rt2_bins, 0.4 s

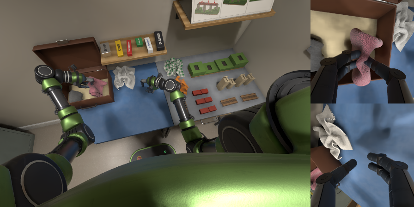R 545 -59 101, 36 39 -85, -57 -63 -53, 22, tips 0 -20 145, 12 19 147, -12 19 147. L 622 282 148, 24 -24 -94, -6 -97 23, 5, tips 0 11 142, 12 -11 144, -12 -12 144. Base. Camera 92 -13 839, 40 -10 -91, -24 -97 0

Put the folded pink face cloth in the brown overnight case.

0 128 128 128 128 128 128 211 128 128 128 128 128 128 128 128 128 129 123 128 125 131 126 255 128 128 128 128 128 128 128 128 128 128 128 128
